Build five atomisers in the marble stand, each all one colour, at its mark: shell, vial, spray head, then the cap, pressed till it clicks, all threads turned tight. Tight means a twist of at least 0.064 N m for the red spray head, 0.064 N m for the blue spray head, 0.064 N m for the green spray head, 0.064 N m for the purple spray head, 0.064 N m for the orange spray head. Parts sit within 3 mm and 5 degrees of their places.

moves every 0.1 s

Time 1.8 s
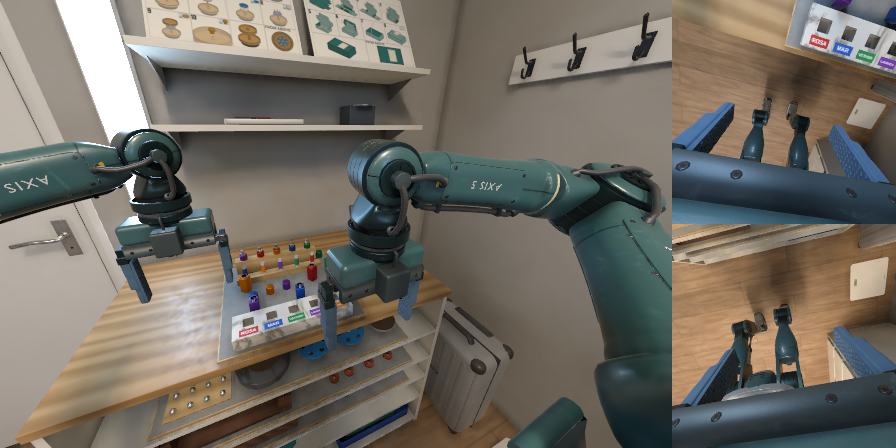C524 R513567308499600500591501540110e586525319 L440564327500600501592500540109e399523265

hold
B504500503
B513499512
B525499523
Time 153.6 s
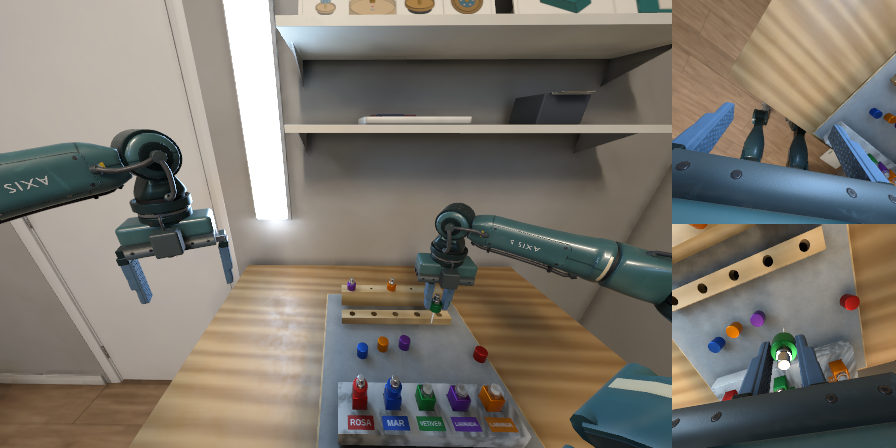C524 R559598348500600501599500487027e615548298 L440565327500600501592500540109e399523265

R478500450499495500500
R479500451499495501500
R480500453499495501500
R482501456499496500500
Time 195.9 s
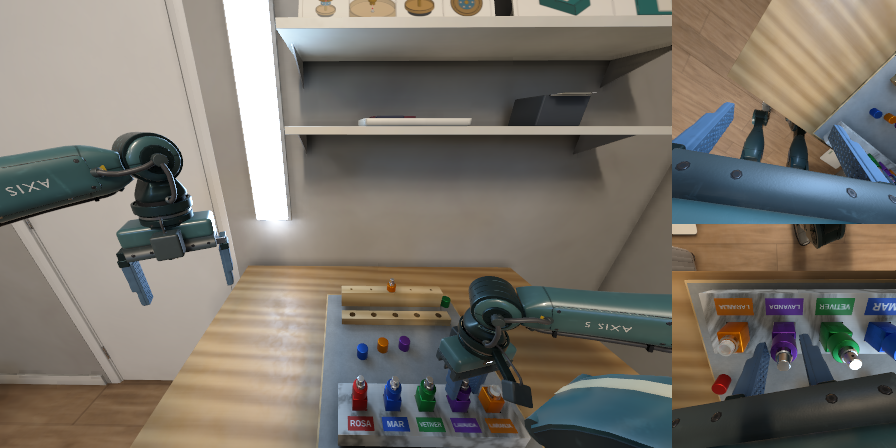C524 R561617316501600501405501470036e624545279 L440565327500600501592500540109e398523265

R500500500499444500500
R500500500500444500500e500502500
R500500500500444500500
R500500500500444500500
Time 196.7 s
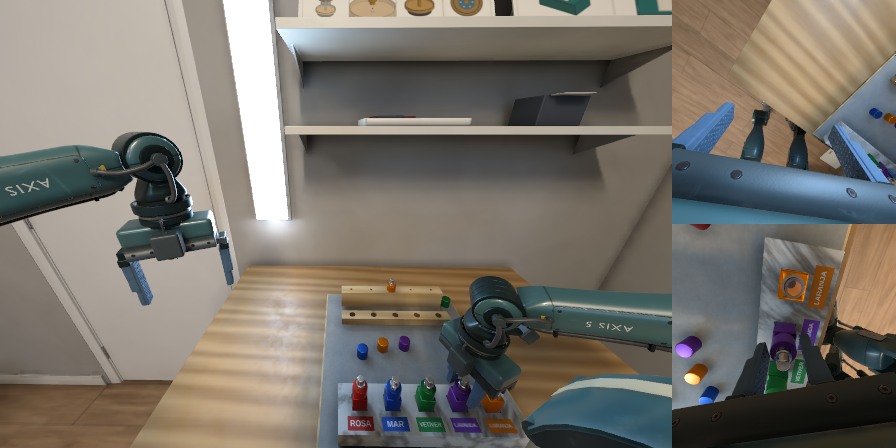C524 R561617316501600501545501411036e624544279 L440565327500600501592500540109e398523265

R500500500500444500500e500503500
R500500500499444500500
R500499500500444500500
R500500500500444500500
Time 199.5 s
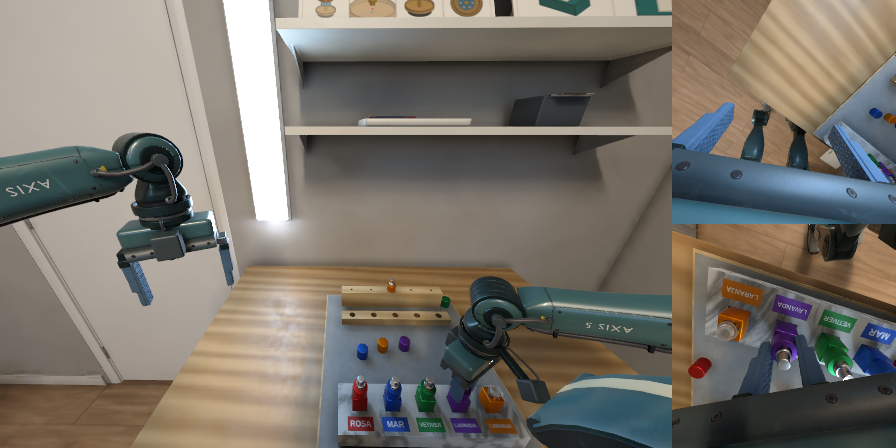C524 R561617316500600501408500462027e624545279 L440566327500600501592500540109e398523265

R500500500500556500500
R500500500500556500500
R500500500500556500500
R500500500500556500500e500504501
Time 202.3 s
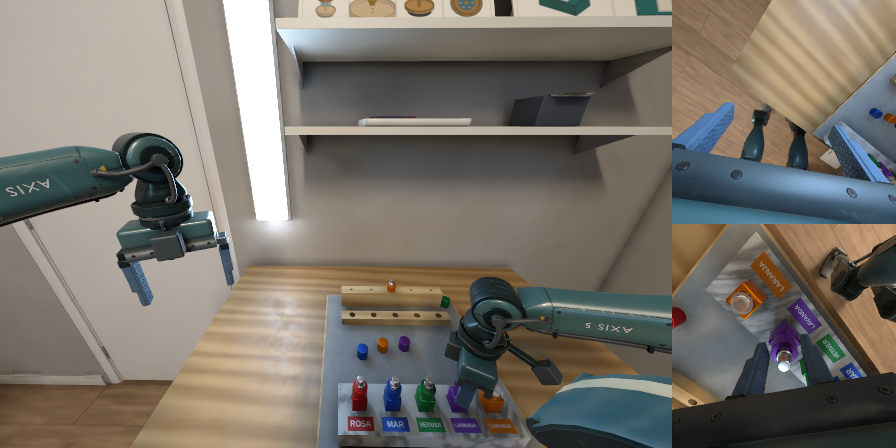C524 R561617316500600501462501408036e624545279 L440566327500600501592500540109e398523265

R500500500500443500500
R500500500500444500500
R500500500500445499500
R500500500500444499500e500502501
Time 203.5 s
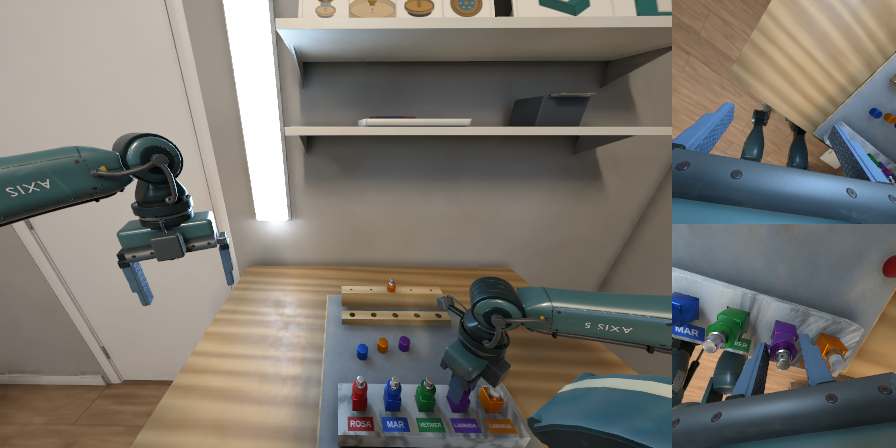C524 R561617316500600501585500552036e624545279 L440566327500600501592500540109e398523265

R500500500500489499500
hold
hold
R500500500500515500485
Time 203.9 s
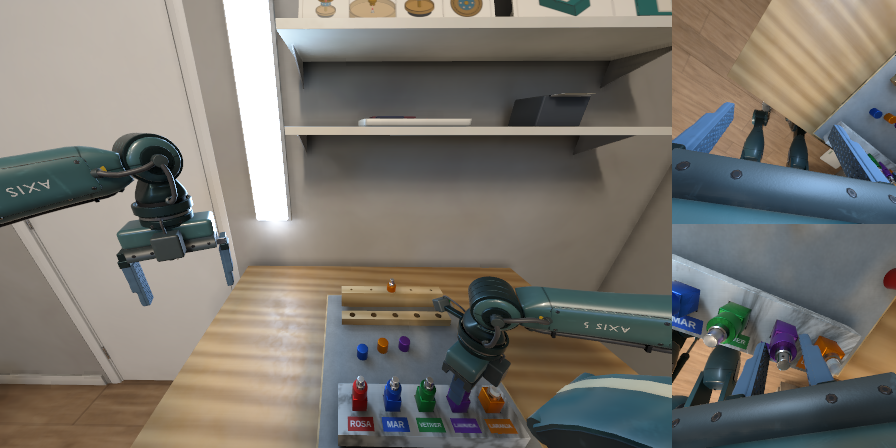C524 R561617316501600501583499556036e624545279 L440566327500600501592500540109e398523265

R500500500500531500500
R500501500500542501500
R500501500500549501500
R500501499500552500500
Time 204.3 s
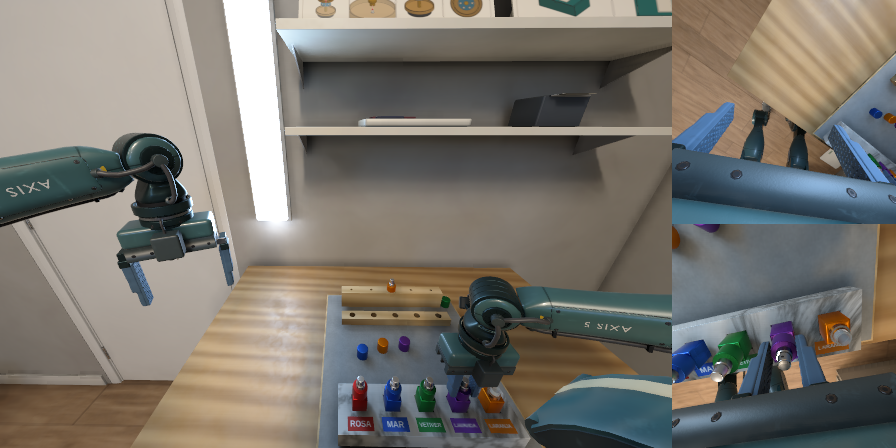C524 R561617316500600500599500489027e624545279 L440566327500600501592500540109e398523265

R500501500500553500500
R500501500500553500500
R500501500500553500500
R500501500501553500500
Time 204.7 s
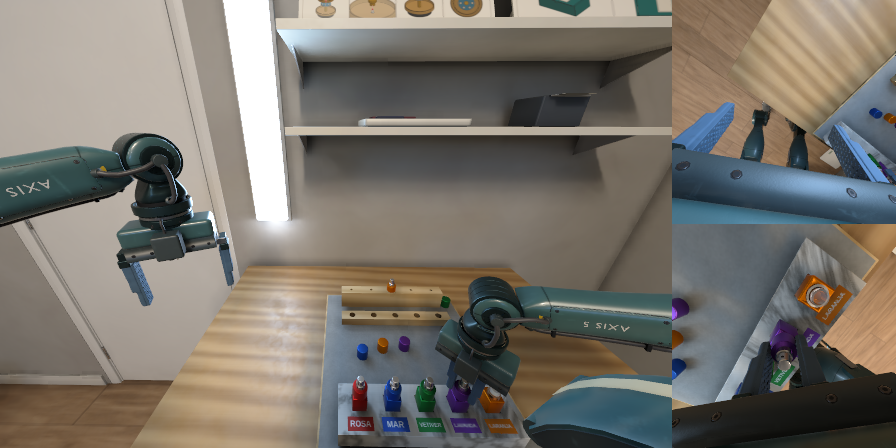C524 R561617316500600500560500420027e624545280 L440566327500600501592500540109e398523265

R500500500501553500500
R501501500500553500500e501502499
R501501500500552500500
R501501500501553500500
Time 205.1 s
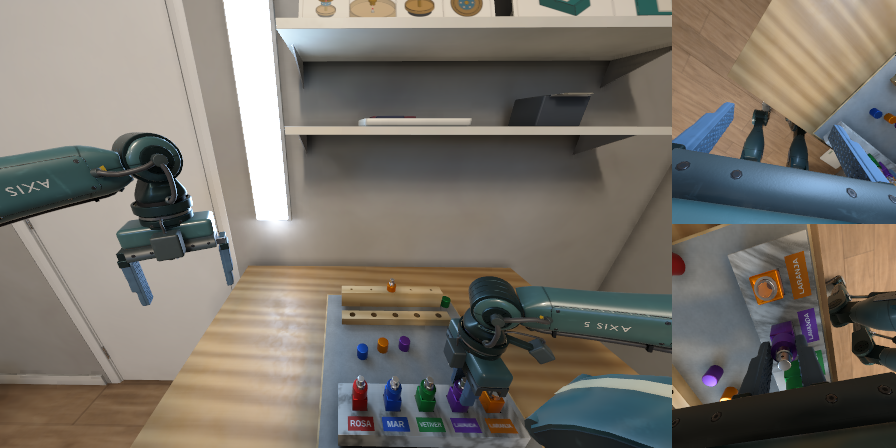C524 R561617316500600500484500401027e624545279 L440565327500600501592500540109e398523265

R500501500501553500500
R500501500500553500500
R501501500500553500500
R501501500500553500500e501503499
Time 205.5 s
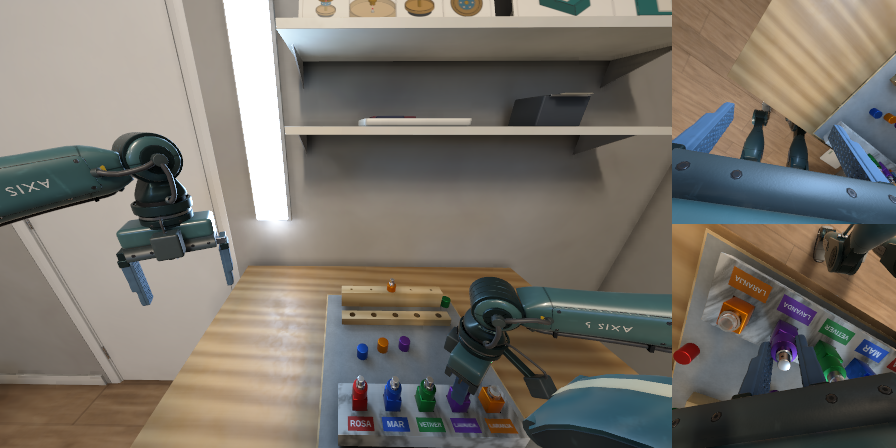C524 R561617316500600501417500444027e624545279 L440565327500600501592500540109e398523265

R501500500500551500500
R501500500500542500500
R501501500500533499500
R501501500500529499500
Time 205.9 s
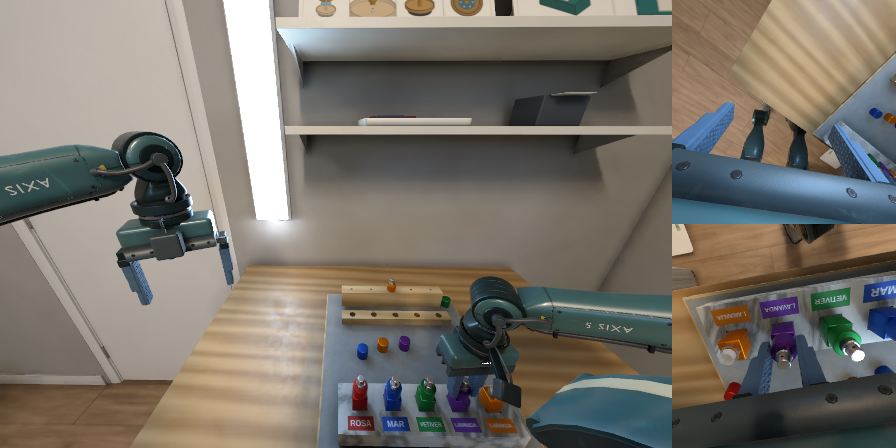C524 R561617316500600501400500501027e624545279 L440565327500600501592500540109e399523265

R501501500500528499500
R501501500500528500500
R501500500500526500500
R501500501500517499500
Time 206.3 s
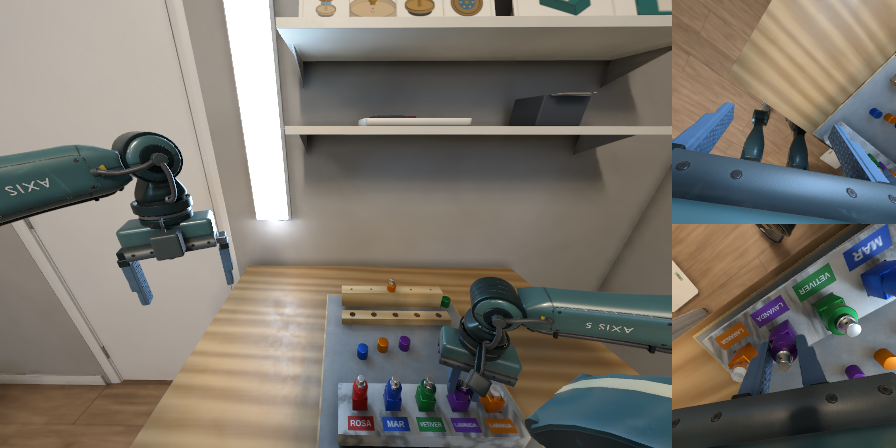C524 R561617316500600501407500535028e624545279 L440565327500600501592500540109e399523265

R501500501500507499500
hold
hold
R501500500500500500513
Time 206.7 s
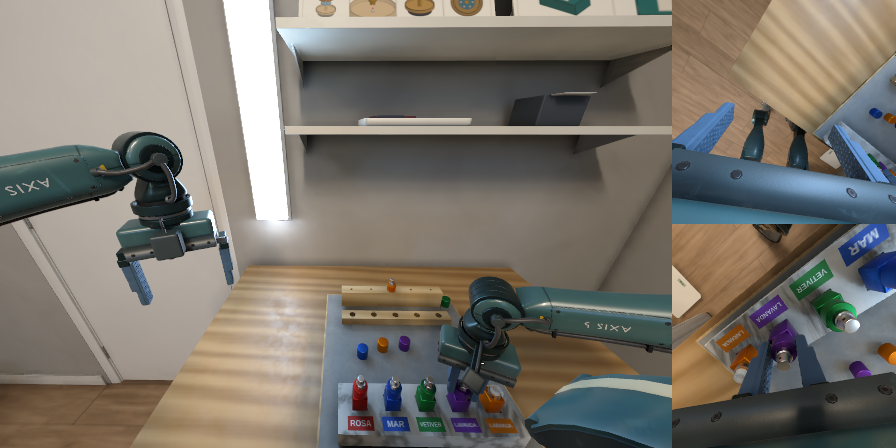C524 R561617316500600500409500541028e624545279 L440565327500600501592500540109e399523265

hold
hold
hold
R499496500
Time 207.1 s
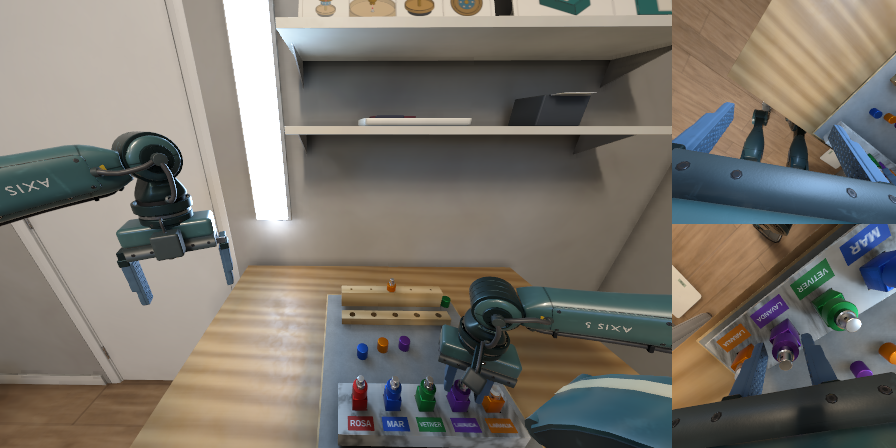C524 R561617316500600500409500541040e624545279 L440565327500600501592500540109e398523265

R500489500
R500481500
R500475500
R499473506500489500500
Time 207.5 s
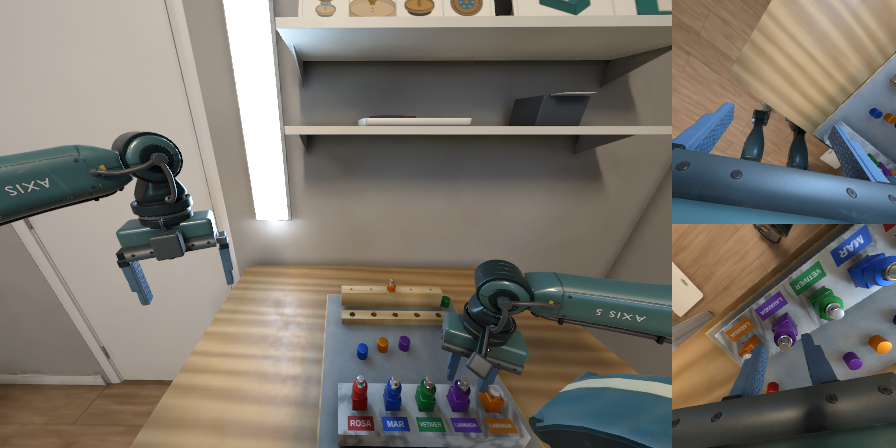C524 R561608316500600501408500539040e625544277 L440565327500600501592500540109e398523265

R497474517500471500500
R494481528500458500500
R493491536500452499500
R492498541500450499500
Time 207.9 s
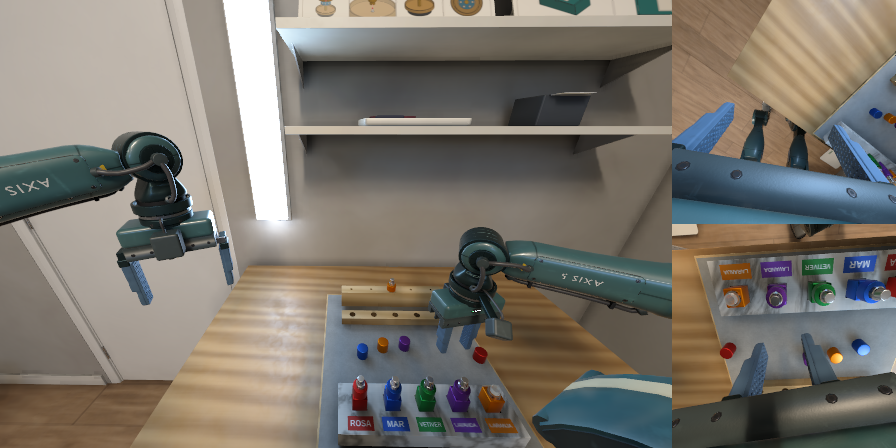C524 R559601327500600501401500485040e622547286 L440565327500600501592500540109e398523265

R492500542500449500500
R492500542500449500500e483507529
R492500541500450500500e482504528
R492501541500450500500e481504527
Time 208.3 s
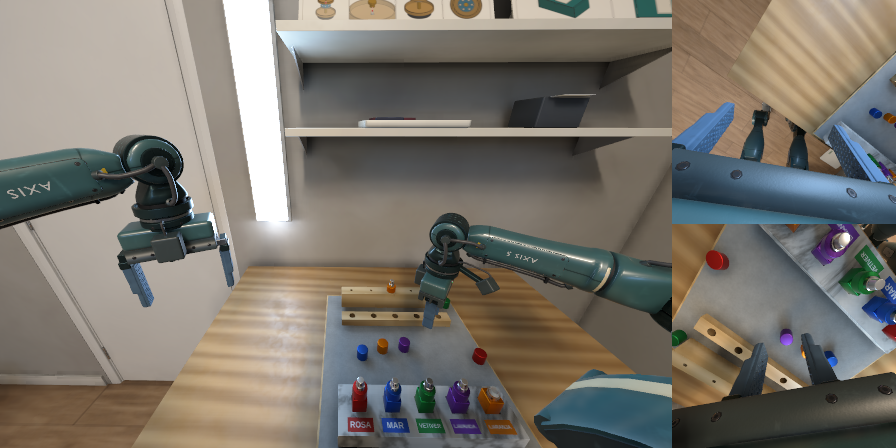C524 R555602348500600500448500415040e614551299 L440566327500600501592500540109e398524265

R492501542501450500500e479505526
R492500543501450500500e478504525
R492499542500449500500
R492500541500449500500
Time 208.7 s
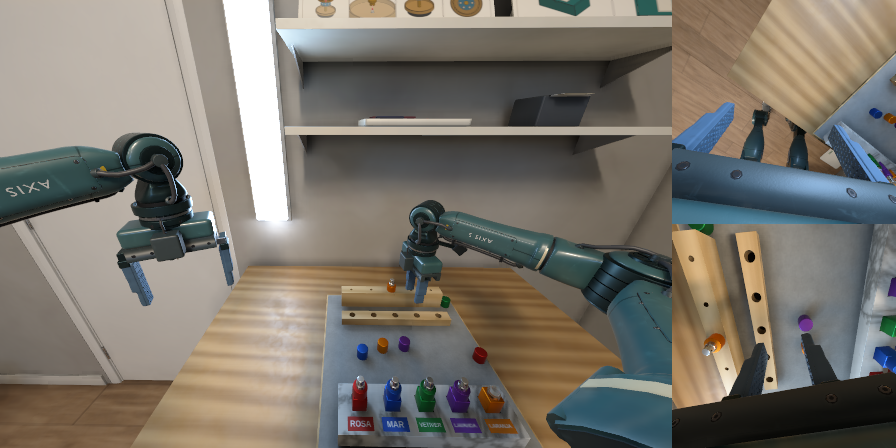C524 R552601364500600499512500401040e604552311 L440566327500600501592500540109e398523265

R492500542501449500500
R492500543501450500500
R492502542501450500500
R493507539501451500500
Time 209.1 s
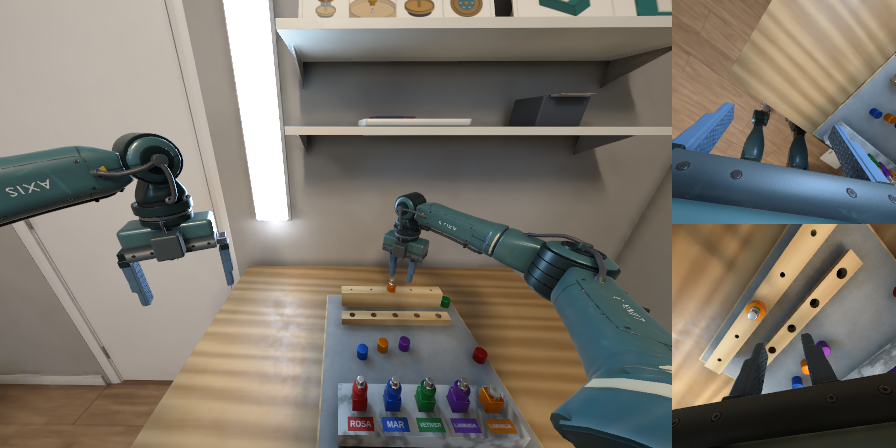C524 R549602383499600500578500437040e590554321 L440566327500600501592500540109e398523265

R494513535501453500500
R496516526501461500500
R498517514501472500500
R499514505501482499500
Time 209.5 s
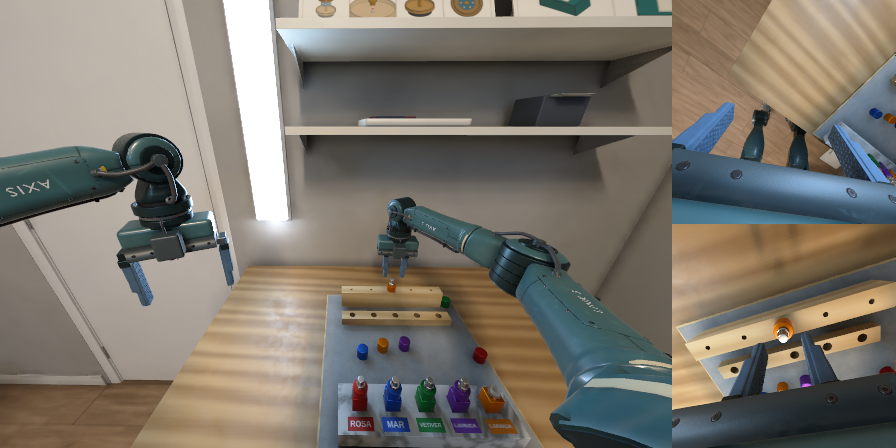C524 R547608394499600500600501491040e579555326 L440566327500600501592500540109e398523264

hold
R500501500500498500500
hold
hold
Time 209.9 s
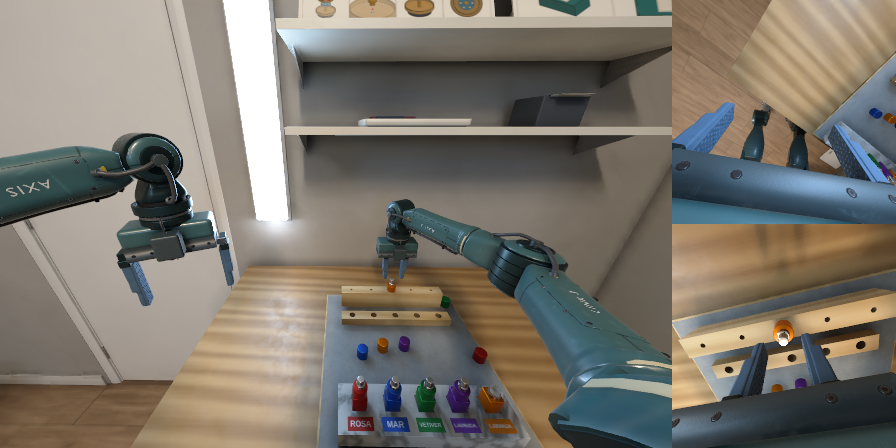C524 R547610394500600500600500499040e579556326 L440566327500600501592500540109e398523265

R500506500
R501513500
R501520500
R500522501
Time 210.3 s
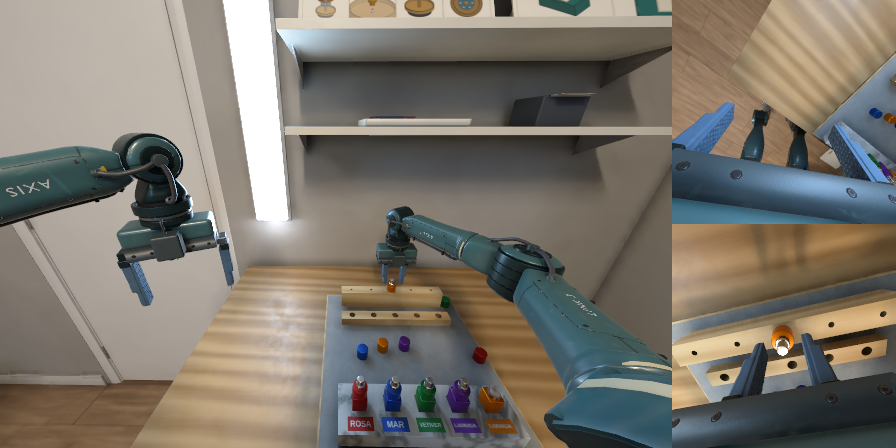C524 R547616394500600500600500498040e578558326 L440566327500600501592500540109e398523265

R500519500
R500512500
hold
R500501500
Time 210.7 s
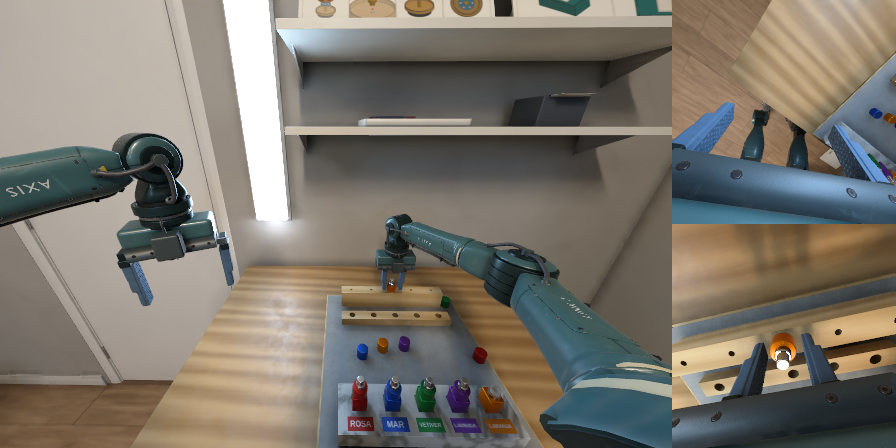C524 R547621395500600500600500498040e578560326 L440566327500600501592500540109e398523265

hold
hold
R500500500500500500481
hold
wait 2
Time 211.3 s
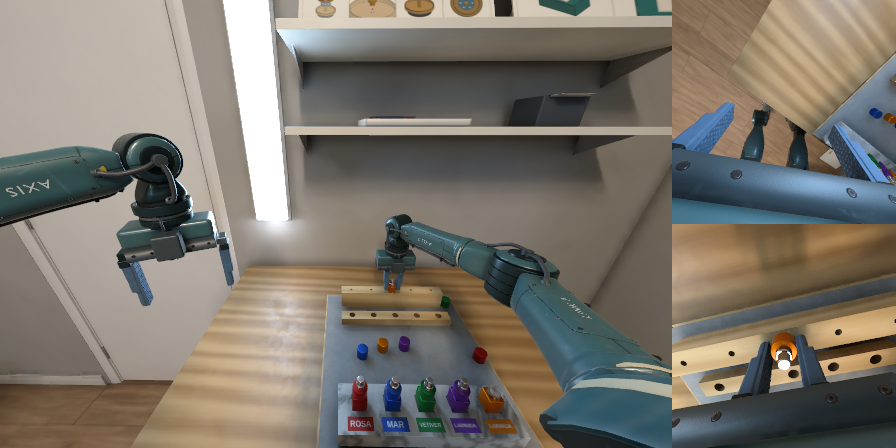C524 R547621395500600500600500498028e578560326 L440566327500600501592500540109e398523265

hold
hold
R500494500
R500483500
R500471500
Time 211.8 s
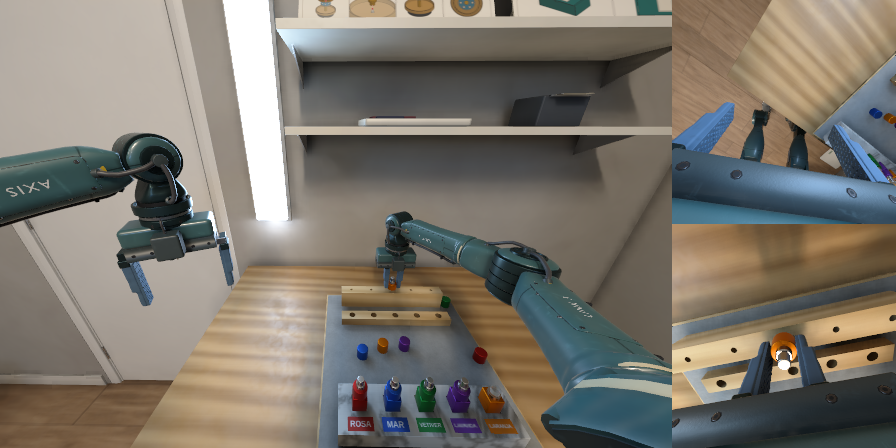C524 R547617395500600500600500498027e578559326 L440566327500600501592500540109e398523264

R500462500
R504464491
R510475473
R516485459
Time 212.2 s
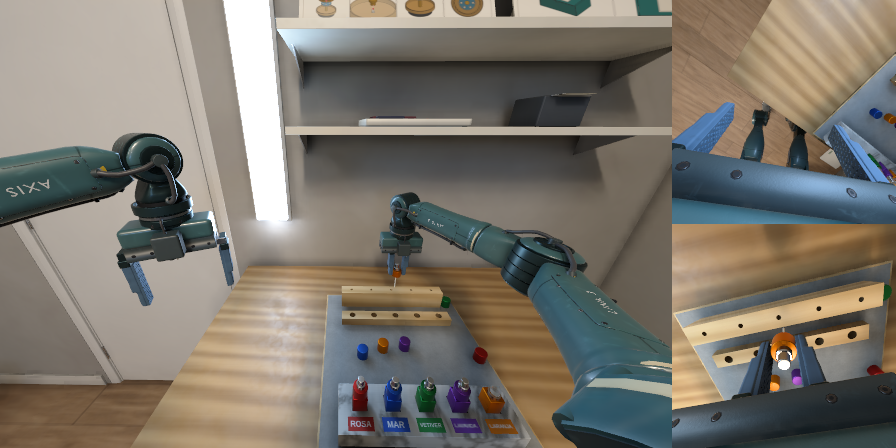C524 R549603389500600501600500498027e586554323 L440566327500600501592500540109e399523264

R519492453
R519495450
R519497449
R520498449
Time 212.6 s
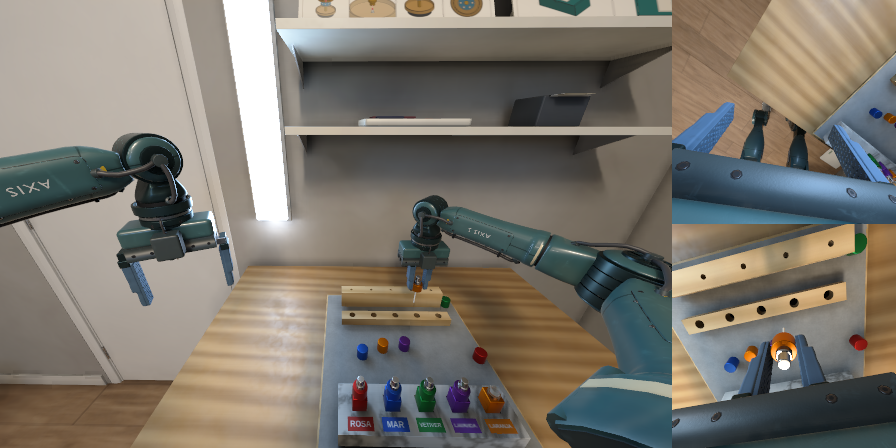C524 R557600368500600501600500498027e605552310 L440566327500600501592500540109e398523265

R520499449
R520500449
R519500449
R519500449
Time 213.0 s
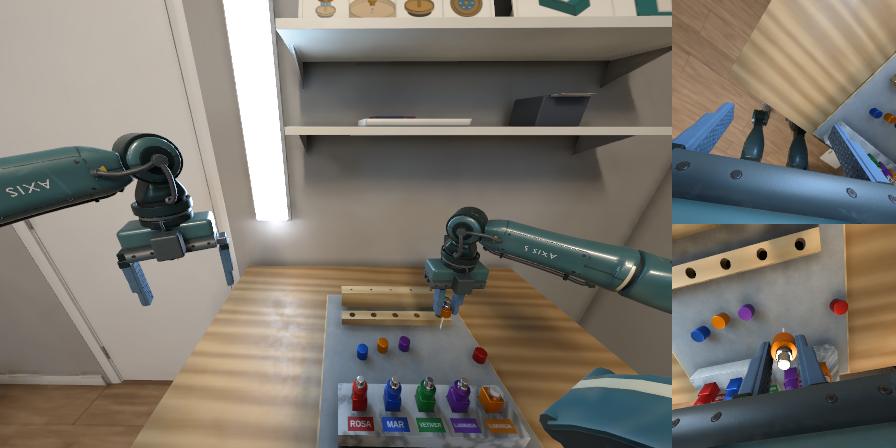C524 R566599345500600501600500498027e618549292 L440566327500600501592500540109e398523265

R519500449e523492453
R519500451
R518500454
R515500461
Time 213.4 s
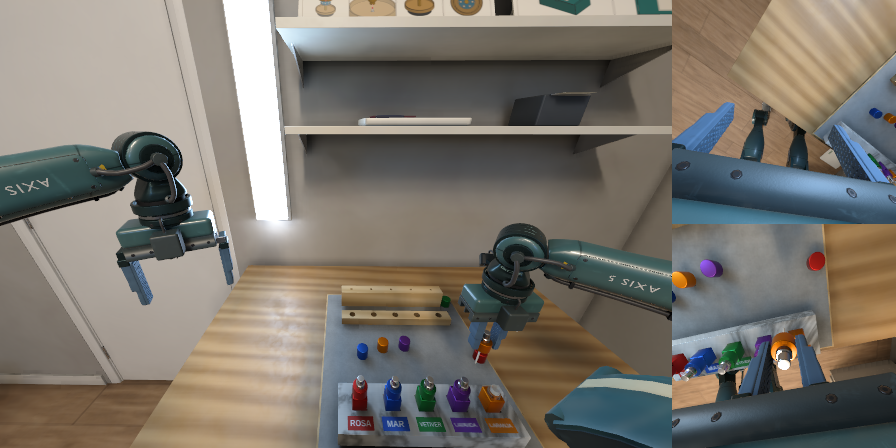C524 R574599324500600501600500498027e626544270 L440565327500600501592500540109e398523265

R511500472
R506501483e502500481
R502501493
hold
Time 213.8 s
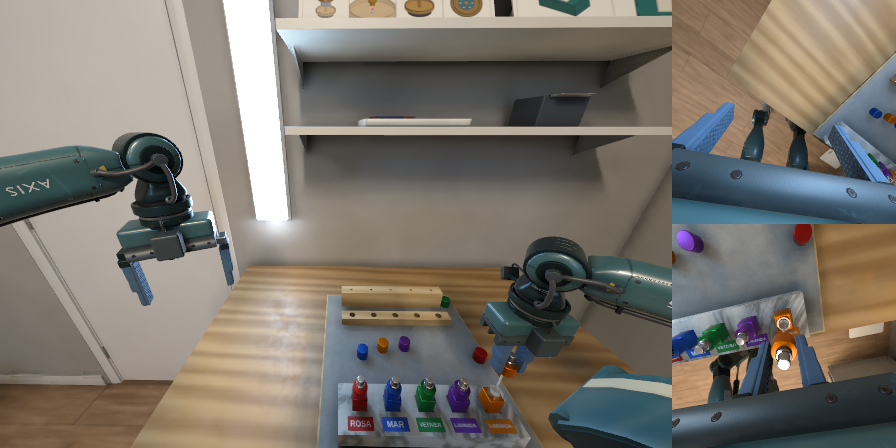C524 R577599315500600501600500498027e628544260 L440566327500600501592500540109e398523265

hold
hold
R500503500
R500508500
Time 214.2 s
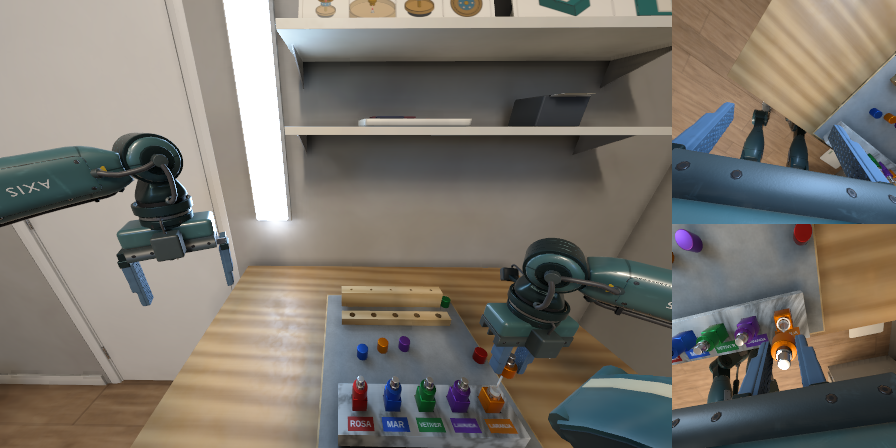C524 R577600315500600500600500498027e628544260 L440566327500600501592500540109e398523265

R501515500
R501520500
R500522501
R500522500
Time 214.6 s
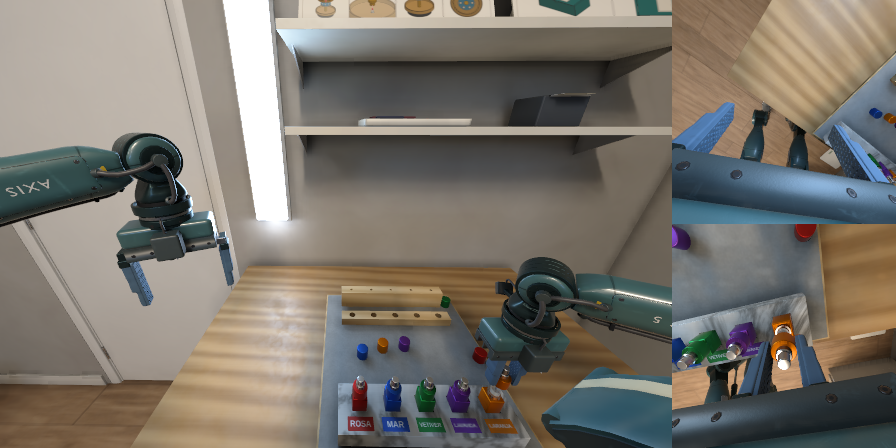C524 R577609315500600500600500498027e628543261 L440566327500600501592500540109e398523265

R500519500
R500514500
R500509500
R500506500
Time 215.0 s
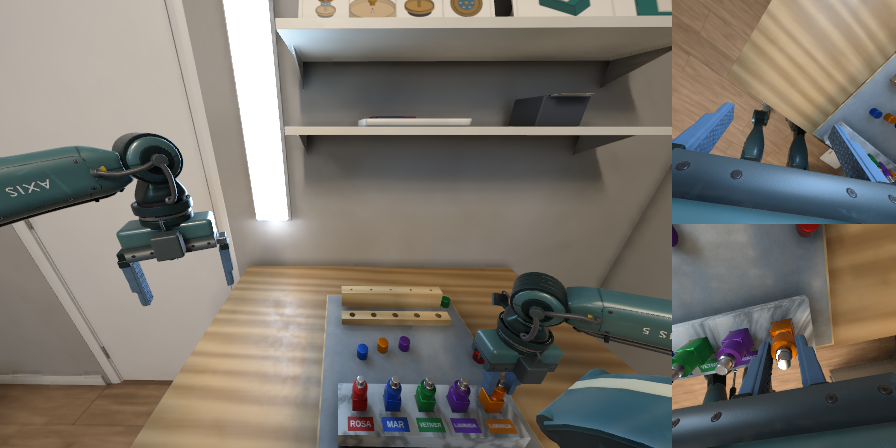C524 R577615315500600500600500498027e627542263 L440566327500600501592500540109e398523265

R500504500
R500503500
R500502500
hold
hold
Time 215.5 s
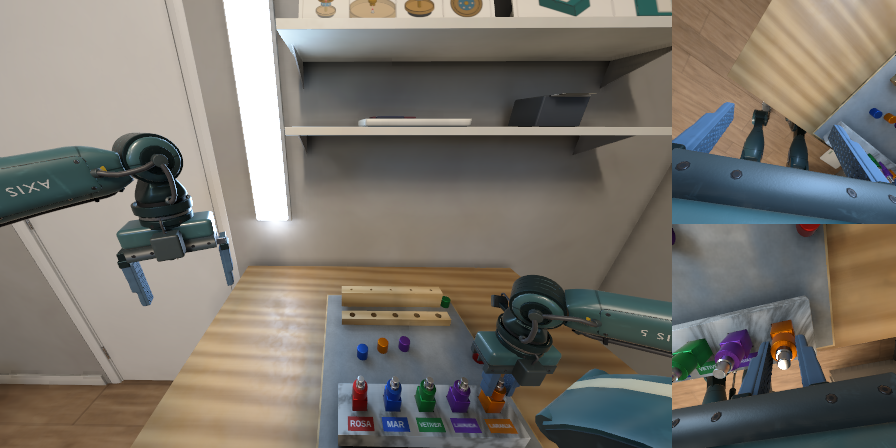C524 R577616316500600501600500498027e627542263 L440566327500600501592500540109e398523265

R500501500500516500500e500503500
R500501500500534500500
R500501500500546500500
R500501500500553500500e501502499
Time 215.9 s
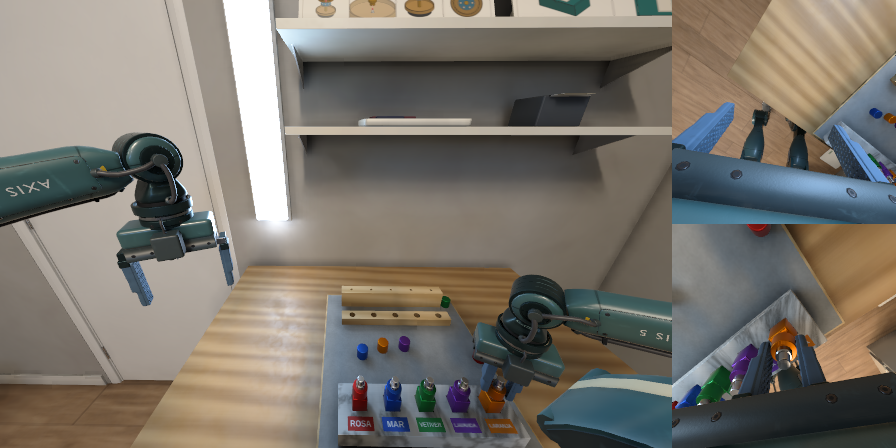C524 R577616315501600500585500447027e627543263 L440566327500600501592500540109e398523265

R500501500501557500500
R500501500501558500500
R500501500500558500500e501503499
R500501501500557501500
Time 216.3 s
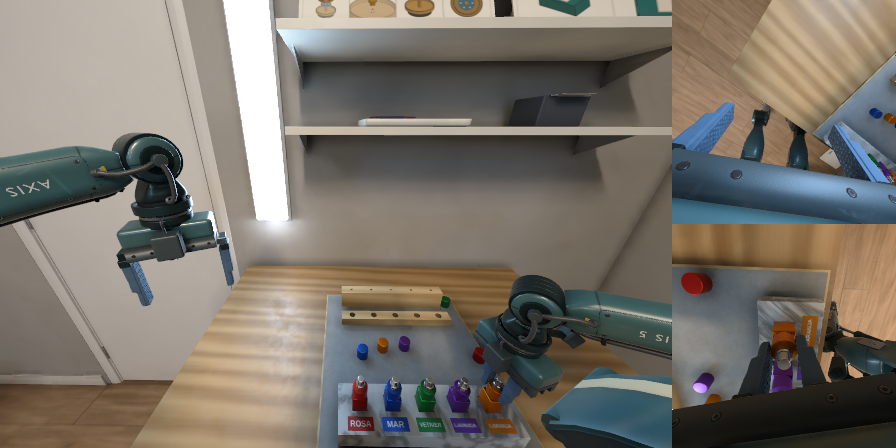C524 R577616315500600500513500401027e628544263 L440566327500600501592500540109e398523265

R500501501501557500500
R500501500501558500500e500502499
R500501500501558500500
R500501500500558500500
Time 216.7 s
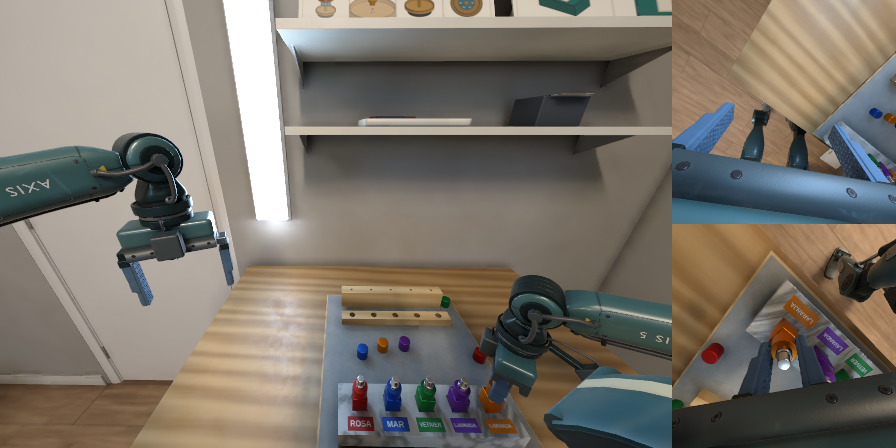C524 R577616316500600501432501427027e628544263 L440566327500600501592500540109e398523265

R500501501500558500500e501503500
R500501500501557500500
R500501500501558500500
R501501500500557500500e501503498
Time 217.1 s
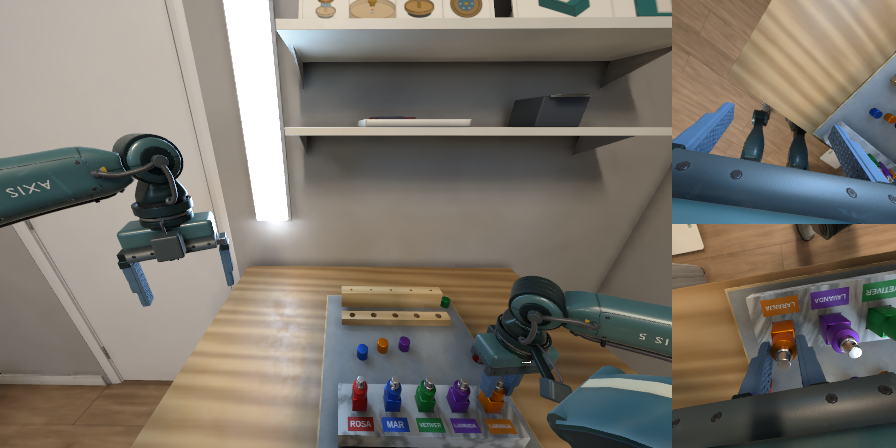C524 R577617316500600501400500506027e628545263 L440566327500600501592500540109e398523265

R501501500500557500500
R500501500500558500500
R500501500500558500500
R500501500500557500500e501503499
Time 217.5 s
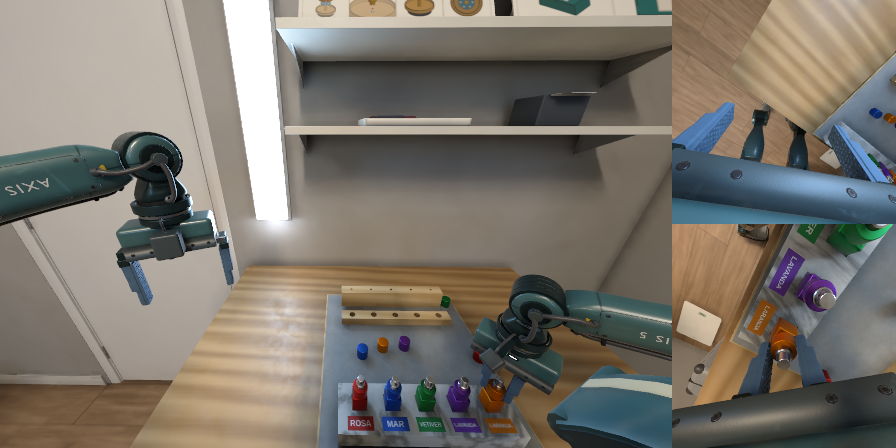C524 R577616316500600501432500574027e628545263 L440565327500600501592500540109e398523265

R500501500500557500500
R500501500500557500500
R500501500500558500500e501503499
R500501500500553500500
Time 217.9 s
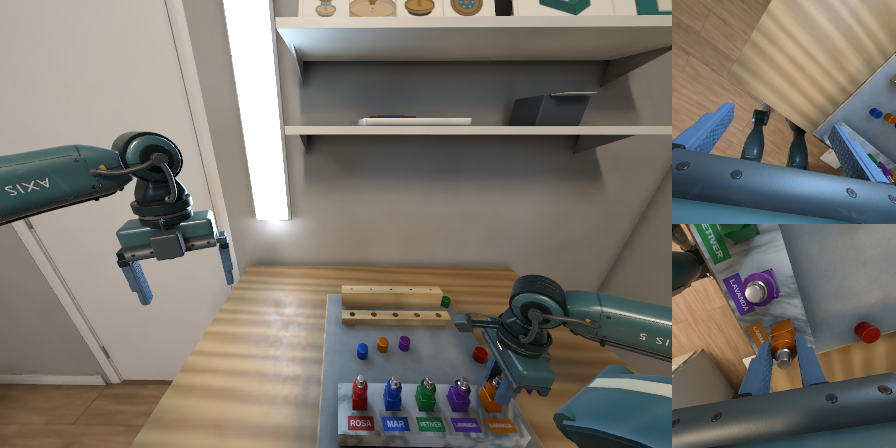C524 R577616316500600501524499597027e628546262 L440565327500600501592500540109e398523265

R500501500500533500500
hold
hold
hold
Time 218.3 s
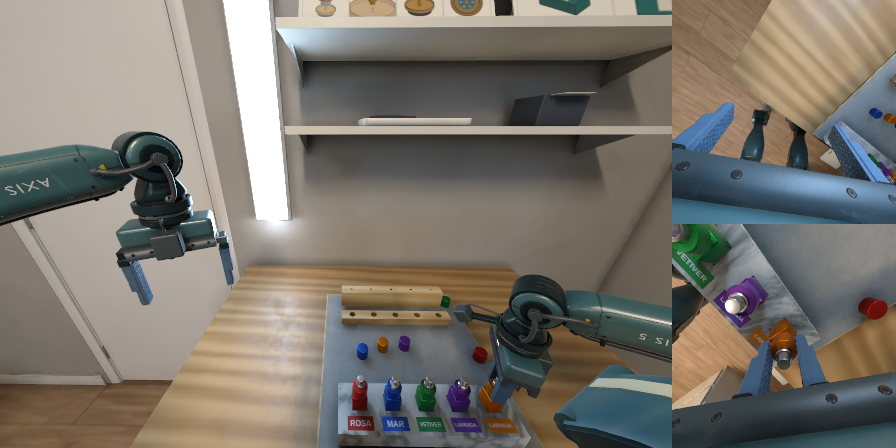C524 R577616315500600500542499591027e628546262 L440565327500600501592500540109e398523265

R500500500500485500510
R500500500500468500509
R500500500500456500500e500501500
R500500500500448500500
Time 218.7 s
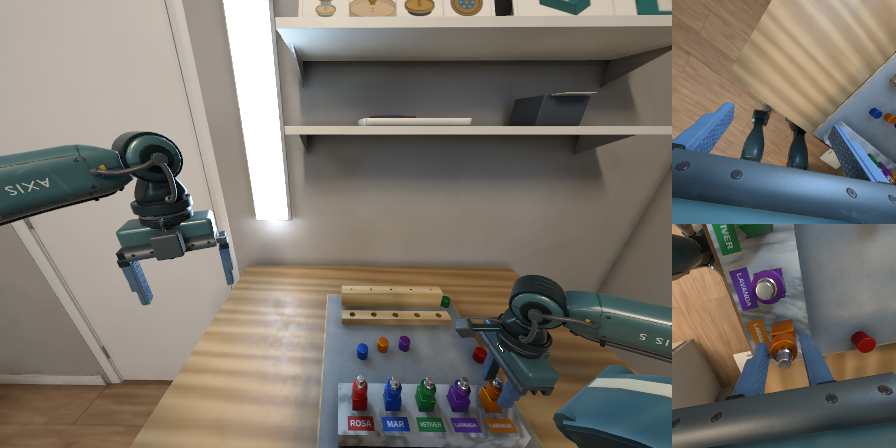C524 R577616315500600501491499600036e628546262 L440565327500600501592500540109e398523265

R500500500500445500500
R500500500500445500500e500499500
R500500501500445500500
R500500500500445500500
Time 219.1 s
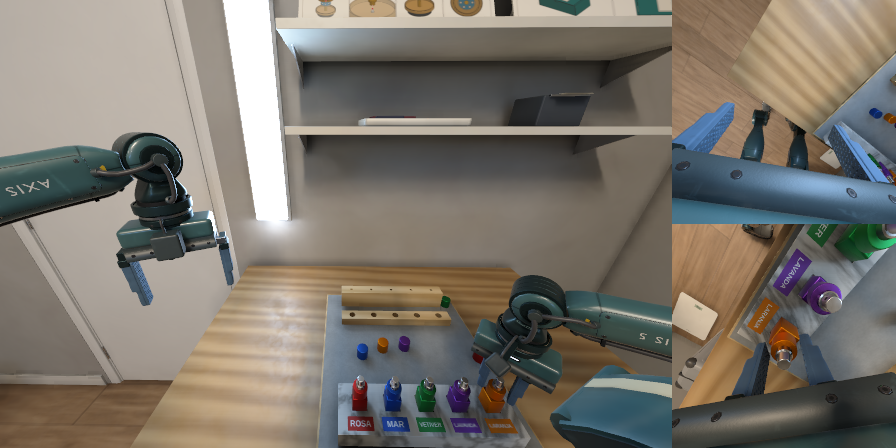C524 R577616316500600500420500559036e628546262 L440565327500600501592500540109e398523265

R500500500500445500500e500500500
R500500500500445500500
R500500500500445500500
R500500500500445500500e500499500
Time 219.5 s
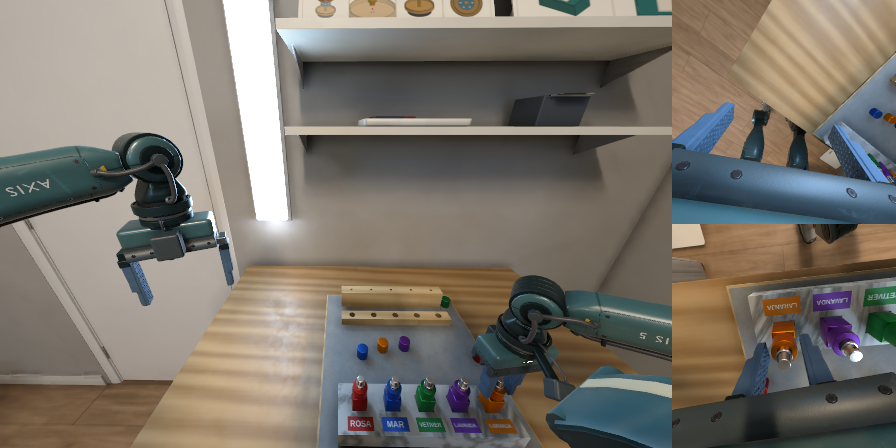C524 R577617316500600500401500490036e628545263 L440566327500600501592500540109e398523265

R500500500500445500500
R500500500500445500500
R500500500500444500500e500500500
R500500500500445500500
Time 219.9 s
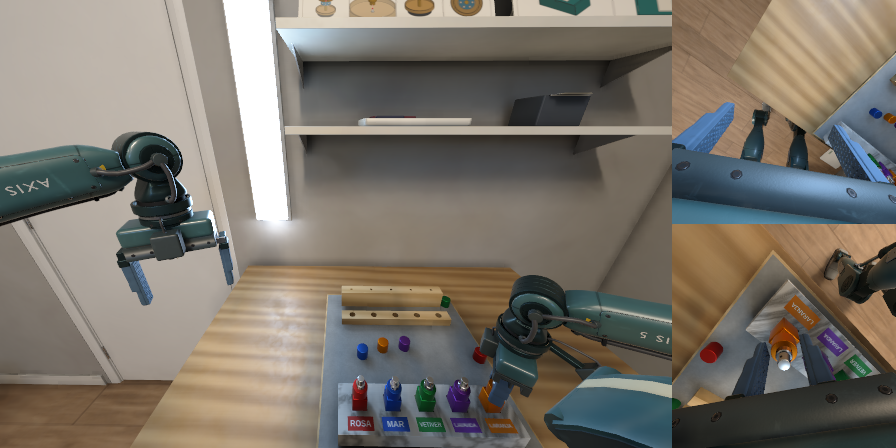C524 R577616316500600501451501413036e628544263 L440565327500600501592500540109e398523265

R500500500500445500500
R500500499500445500500
R500500500500444500500e500499500
R500500500500445500500
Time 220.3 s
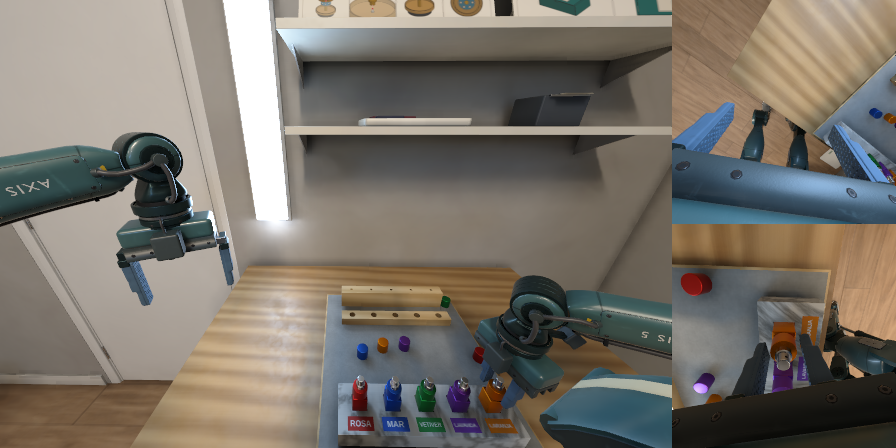C524 R577616315500600501533501406036e628543263 L440565327500600501592500540109e398523265

R500500500500446500500e500500500
R500500500500445499500
R500500500500445499500
R500501500499444500500e500501501
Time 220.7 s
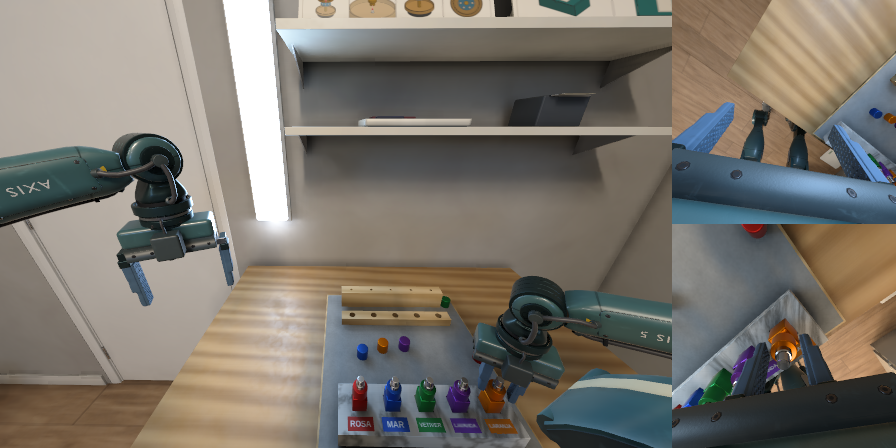C524 R577617315501600501592500462036e627543263 L440566327500600501592500540109e398523265

R500501500499445500500
R500500500500449500500
R500500500500468500500
R500499500500489500500
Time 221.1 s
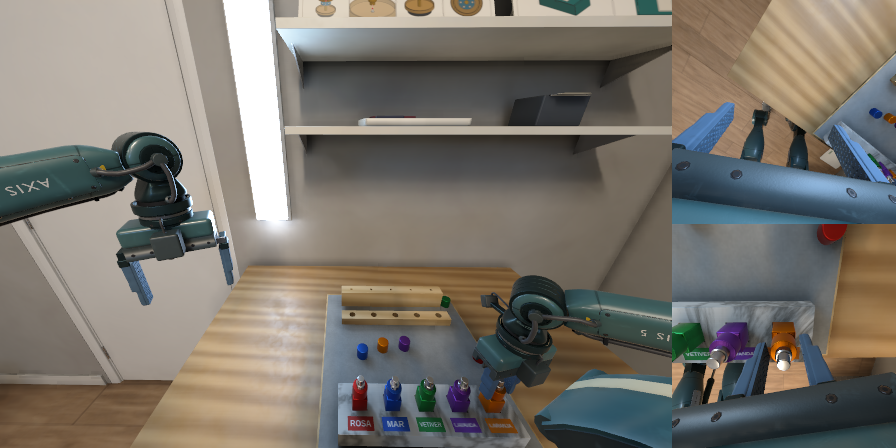C524 R577616316500600501598500521036e627542263 L440565327500600501592500540109e398523265

hold
R500500500500500500500
hold
R500501500500503500485
R500500500500515500500
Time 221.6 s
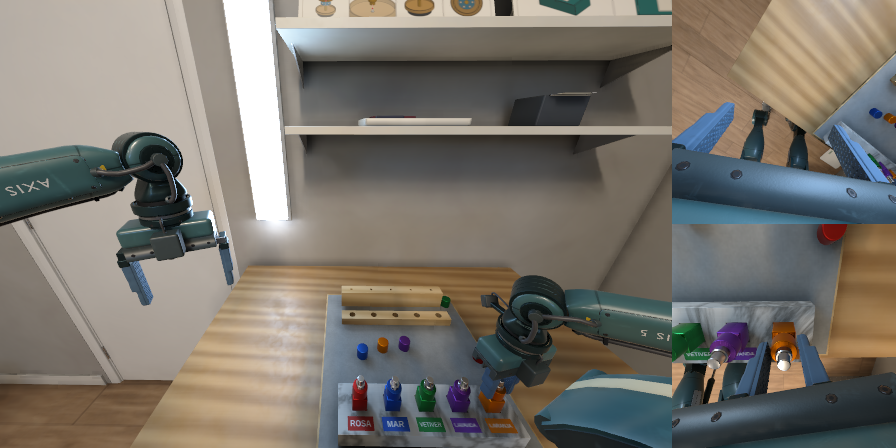C524 R577616316500600501598500519031e627542263 L440565327500600501592500540109e398523265

R500500500500530500500e500503500
R500500500500543500500
R500500500500551500500
R500500500500554500500e500502500
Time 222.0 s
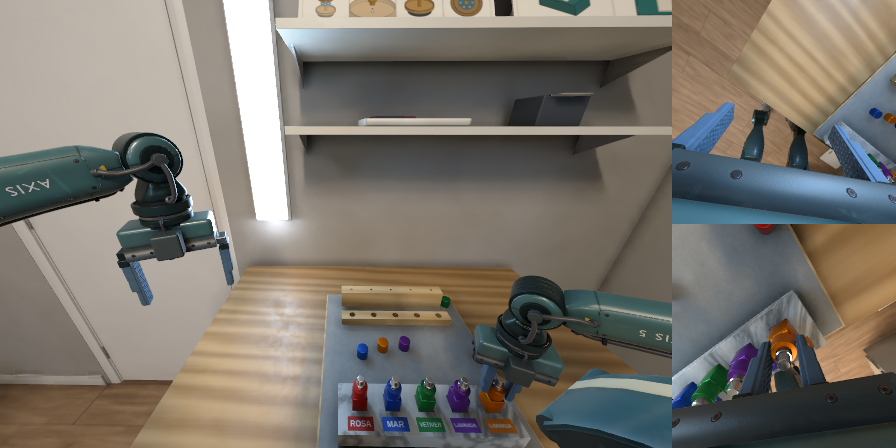C524 R577617315500600500587500451027e627543263 L440565327500600501592500540109e398523265

R500500500501556500500
R500500500501556500500
R500500501500555500500e501504499
R500500501500555500500
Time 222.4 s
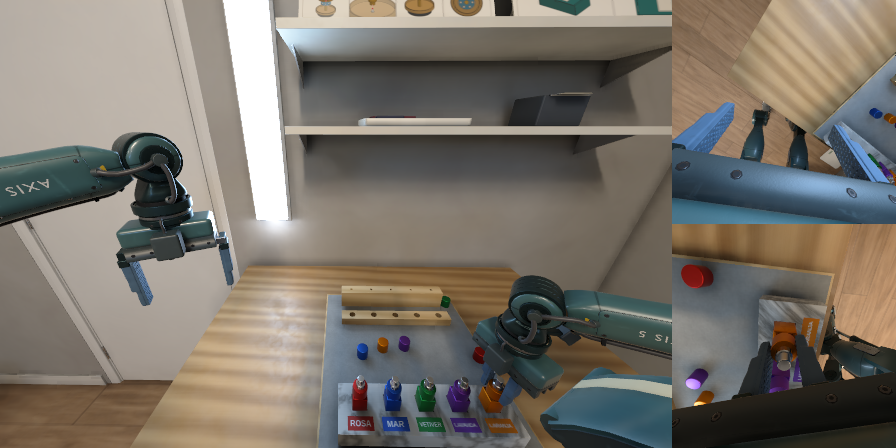C524 R577616315500600500520500402027e628543263 L440565327500600501592500540109e398523265

R500500501501555500500
R500500500501555500500
R500500500501555500500e500503499
R500500500501555500500
